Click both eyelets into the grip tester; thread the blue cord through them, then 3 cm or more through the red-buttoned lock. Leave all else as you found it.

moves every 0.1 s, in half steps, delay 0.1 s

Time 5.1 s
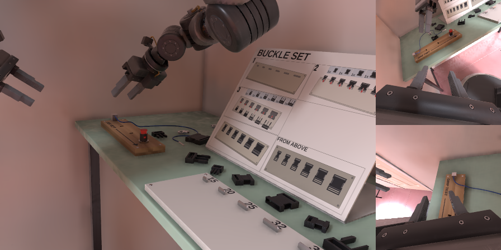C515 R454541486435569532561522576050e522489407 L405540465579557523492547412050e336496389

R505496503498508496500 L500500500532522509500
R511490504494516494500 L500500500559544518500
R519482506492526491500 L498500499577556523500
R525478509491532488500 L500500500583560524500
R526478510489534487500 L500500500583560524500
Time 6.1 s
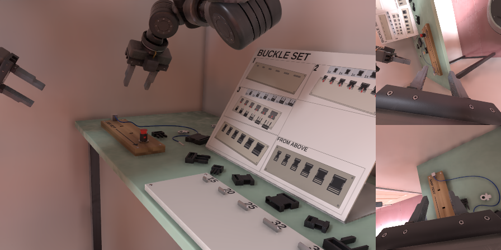C515 R465534489465583543591518538050e523488408 L405540465579557523439574529050e329495391

R527500509498538487500 L498500499583560524500
R526500510500540488500 L501498503577556523487e487500506
R525502509502540488500 L510496510553540516500
R527504509504540489500 L524492523529522510464
R528508507504540489500 L541490537518512508500
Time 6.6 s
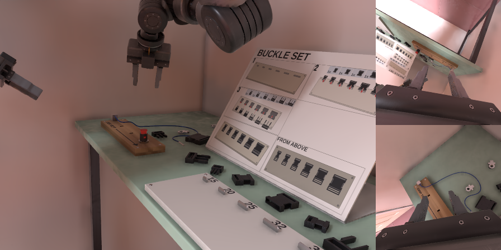C515 R471534492490586550600508505050e520490409 L406539466579557523455528585043e325495394

R528508507501540489500 L553488549518512508500
R527510509502540488500 L554486551520514509500
R529510510504540489500 L547488547518514508500
R529512505504540489500 L536490537513510505500
R529512505504538489500 L529492526510508503500
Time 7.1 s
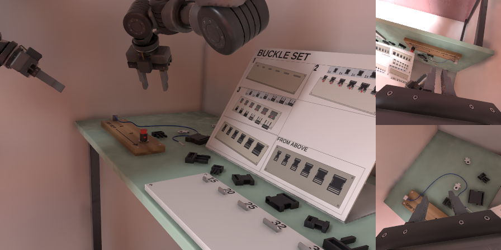C515 R479536494517584551595499470050e518491409 L418537478577559523464511592014e332501406

R528514504504538489500 L515496513
R526514503504538489500
R525520505506538490500
R527524506511538488500
R530532508514536487500
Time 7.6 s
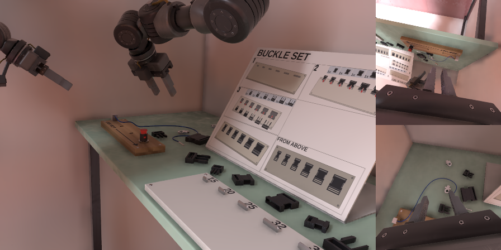C515 R486541495541579545580493440050e521485421 L421536480577559523466508594014e335503410

R530536508517534487500
R530540508517534487500
R528540507520534486500
R523538504517532487500
R521536503516528488500
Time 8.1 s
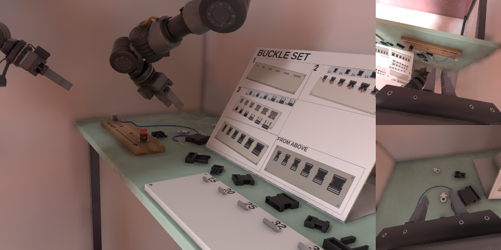C515 R493550497563566541558496418050e518480435 L421536480577559523466508594014e335503410

R518530501511524493500
R513522501510518494500
R507512499
R500504500501502498500
hold
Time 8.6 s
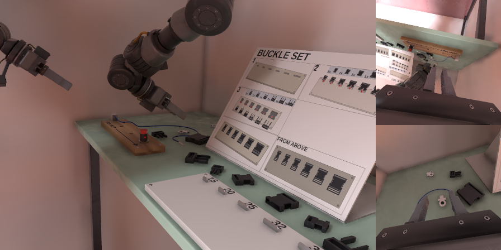C515 R497556497573559536544500410050e510482440 L421536480577559523466508594014e335503410

hold
hold
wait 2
R504512500500502500494
R509526500500502500485
R512542500500504500500
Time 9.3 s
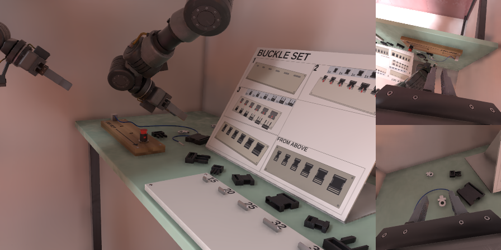C515 R497557497573559535543500410050e510482440 L421536480577559523466508594014e335503410

R511548501500504500486
R509542500
R504528500
R502520501
R500516500
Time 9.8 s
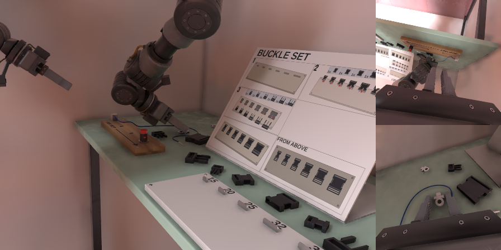C515 R499567498574559533541500409034e504484441 L421536480577559523466508594014e335503410

R500510500
hold
hold
hold
R500504500499500502466
hold
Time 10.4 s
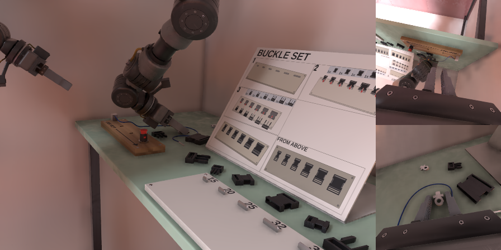C515 R499568498574558534541500409034e503485441 L421536480577559523466508594014e335503410

hold
hold
hold
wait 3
R500484500500500500500 L514506515503502506500
R500460500 L527516529506504513500
